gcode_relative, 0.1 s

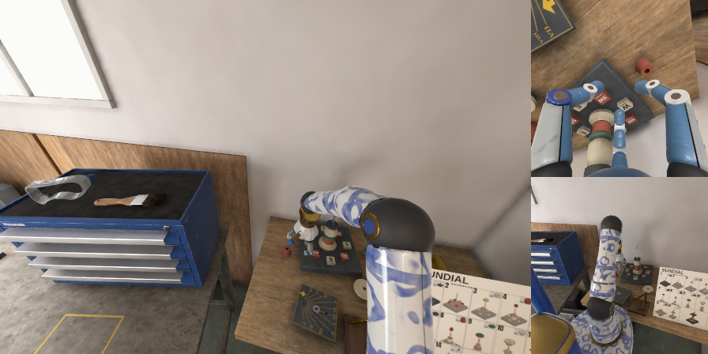R 556 138 122, 11 3 -99, 88 46 11, 52, tips 0 -34 147, 29 17 147, -29 17 147. Base. Camera 27 171 772, 82 19 -53, 23 -97 0

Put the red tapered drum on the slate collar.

G91 G1 X7.3 Y16.3 Z-14.6 A-0.9 B1.4 C1.9 S52.4
